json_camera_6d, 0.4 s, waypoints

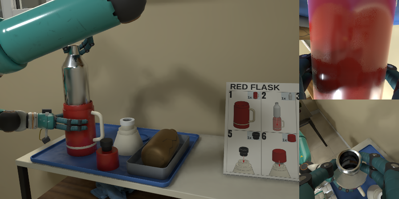R -263 -175 964, -40 56 73, 81 -14 56, 34, tips 0 -26 145, 12 25 146, -12 26 147. L -258 76 1028, 91 2 42, -41 -21 89, 104, tips 0 61 146, 12 -61 147, -12 -60 147. Base. Camera 431, -3 -97 -23
{"right": {"position": [-0.263, -0.175, 0.964], "rotation": [-0.418, -0.817, 0.397, 0.815, -0.145, 0.561], "gripper": 0.034, "thumb": [0.000, -0.026, 0.145], "index": [0.012, 0.025, 0.146], "middle": [-0.012, 0.026, 0.147]}, "left": {"position": [-0.258, 0.076, 1.028], "rotation": [-0.104, 0.977, 0.186, -0.409, -0.212, 0.887], "gripper": 0.104, "thumb": [0.000, 0.061, 0.146], "index": [0.012, -0.061, 0.147], "middle": [-0.012, -0.060, 0.147]}, "base": [0.000, 0.000, 0.000]}

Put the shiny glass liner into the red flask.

{"right": {"position": [-0.260, -0.096, 0.982], "rotation": [-0.403, -0.831, 0.382, 0.818, -0.141, 0.558], "gripper": 0.019, "thumb": [0.000, 0.007, 0.129], "index": [0.012, -0.001, 0.136], "middle": [-0.012, -0.002, 0.136]}, "left": {"position": [-0.257, 0.076, 1.029], "rotation": [-0.114, 0.976, 0.183, -0.411, -0.214, 0.886], "gripper": 0.090, "thumb": [0.000, 0.017, 0.142], "index": [0.012, -0.025, 0.146], "middle": [-0.012, -0.024, 0.146]}, "base": [0.000, 0.000, 0.000]}
